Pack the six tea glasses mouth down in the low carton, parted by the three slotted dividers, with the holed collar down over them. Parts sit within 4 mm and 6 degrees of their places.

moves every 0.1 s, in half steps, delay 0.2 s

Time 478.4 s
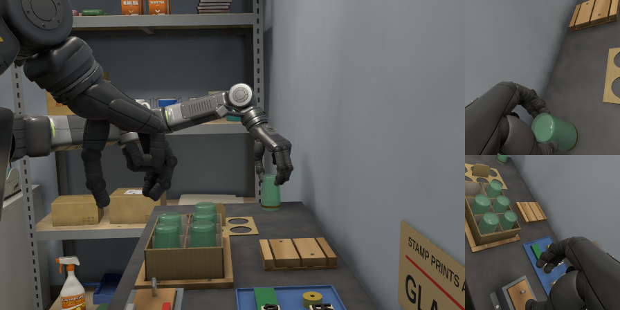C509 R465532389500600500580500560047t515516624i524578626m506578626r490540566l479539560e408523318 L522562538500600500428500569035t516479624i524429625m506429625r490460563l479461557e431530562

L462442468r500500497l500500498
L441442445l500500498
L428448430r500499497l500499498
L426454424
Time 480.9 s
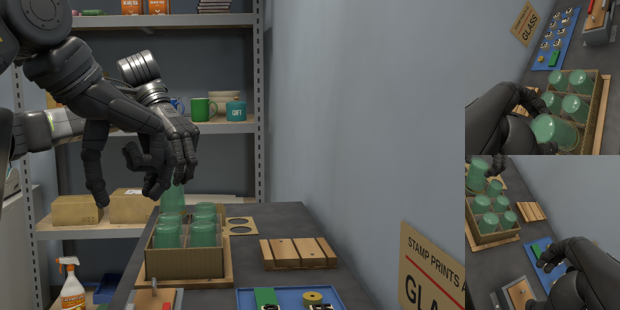C509 R465532388500600500580500560047t515516624i524578626m506578626r490540566l479539560e408523318 L469544466500600500428500569035t515479624i524430625m507429625r490457556l478458551e435519557

L498522504502500502500
L498540504t502482496i499507499
L500550502
L498556502
L498550502
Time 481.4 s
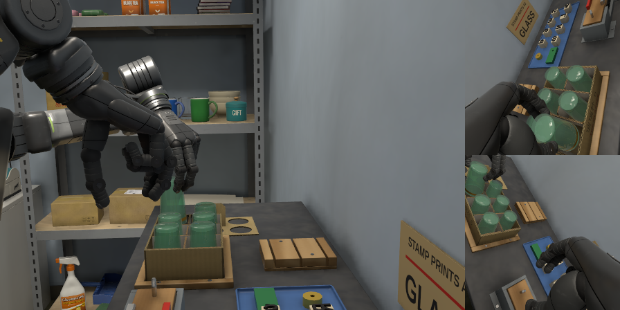C509 R465532388500600500580500560047t515516624i524578626m506578626r490540566l479539560e408523318 L469548466499600501428498569035t515479624i524430625m507429625r490457556l478458551e435521557

L498536502
L498522502
L498508500
L498502500
